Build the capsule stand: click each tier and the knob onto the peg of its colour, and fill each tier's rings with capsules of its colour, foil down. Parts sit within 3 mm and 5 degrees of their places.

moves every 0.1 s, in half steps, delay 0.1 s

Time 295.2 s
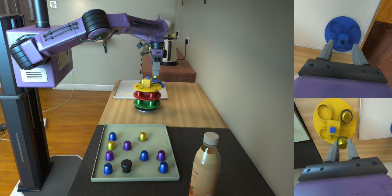C523 R510579519500600500492500600026e451517460 L512604603500600500499500600055e433525620

hold
R500512500e502500503
R500534500e504508502
R500550500
R502556499
R502550499
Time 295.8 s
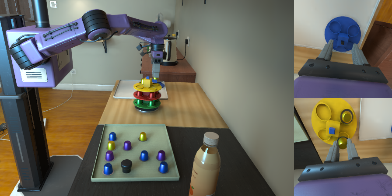C523 R510582519500600500492500600026e452518460 L512604603500600500499500600055e433525620

R502540499
R500528500
hold
hold
hold
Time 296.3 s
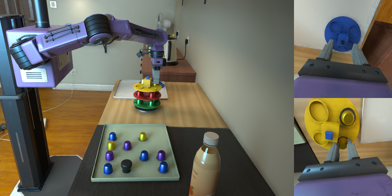C523 R511590519500600500492500600026e453521460 L512604603500600500499500600055e433525620

R500502500500500500516
hold
hold
hold
R500494500
R500472500
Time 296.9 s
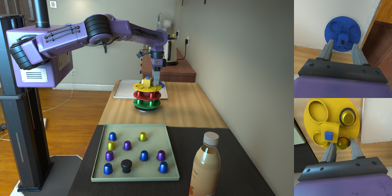C523 R511590519500600500492500600042e453521460 L512604603500600500499500600055e433525620

R500446496
R495422473
R489414443500502500500
R484436407500504500500
R478468378
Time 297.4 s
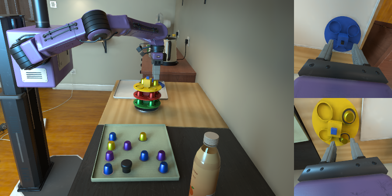C523 R510581517500600500492500600042e451516457 L512604603500600500499500600055e433525620

R475504361498506501500
R474528355499506503500
R475546357499508503500
R473554358499508503500
R474562359500508500500
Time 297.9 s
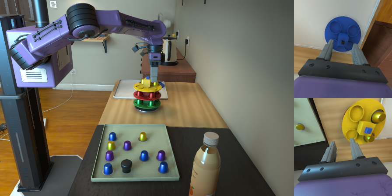C523 R506580493500600500496500600042e445513436 L512604603500600500499500600055e433525620

R473566362500508500500
R475570366500506500500
R476572367498508501500
R476576367
R476578370498508501500
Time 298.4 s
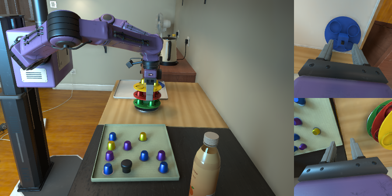C523 R502592467500600501500499600042e437518417 L512604603500600500499500600055e433525620

R476580374
R478580382500506500500
R481574402500506500500
R485564425
R491542454
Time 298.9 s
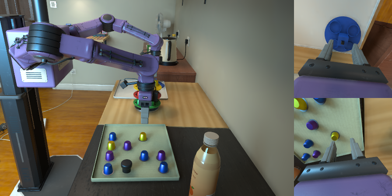C523 R498607444500600500505500600042e428526404 L512604603500600500499500600055e433525620

hold
hold
R498504497
R499502498
hold
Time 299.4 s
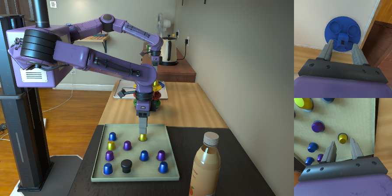C523 R497612438500600500506500600042e426528402 L512604603500600500499500600055e433525620

R500502500
R500516500
R500532500
R500542500
R500542500
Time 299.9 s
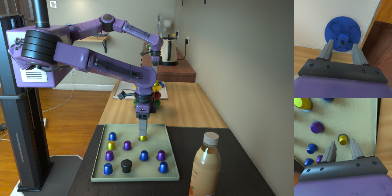C523 R497615438500600500506500600042e427529402 L512604603500600500499500600055e433525620

R500532500
hold
R498508501
hold
hold
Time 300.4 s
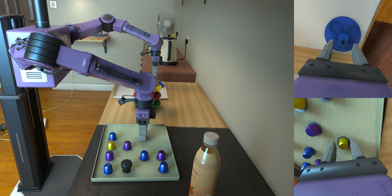C523 R497619438500600500506500600042e428531403 L512604603500600500499500600055e433525620

hold
R500500500500500500482
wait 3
R499496503
R499476514
R497454534
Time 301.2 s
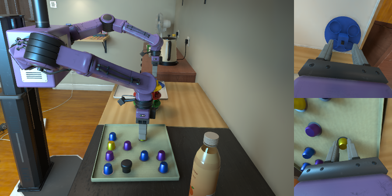C523 R497620438500600500506500600026e428531403 L512604603500600500499500600055e433525620

R494430564500498500500
R492418591
R488412612500494500500
R488412624500494500500
R486416632500492500500
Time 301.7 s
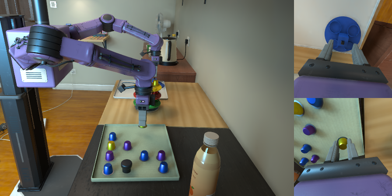C523 R496608449500600500505500600026e430525405 L512604603500600500499500600055e433525620

R486418637500492500500
R485420638500490500500
R486422639500490500500
R486426639501490502500
R487430641501492502500
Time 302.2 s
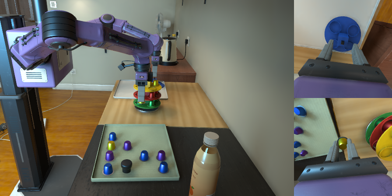C523 R493593474501600500499500600026e436517416 L512604603500600500499500600055e433525620

R487434641501492502500
R486440637500492500500
R486456620500492500500
R488472596
R493486562
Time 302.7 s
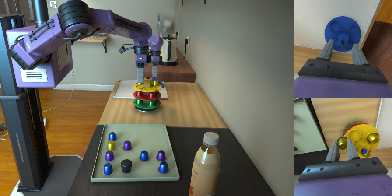C523 R491581500500600499494501600026e443510433 L512604603500600500499500600055e433525620

R496494533502498499500
hold
hold
hold
hold
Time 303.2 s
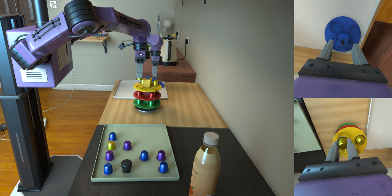C523 R490579508500600500492500600026e444510439 L512604603500600500499500600055e433525620

R500522500
R500544500
R500558500
R500558500
R500546500
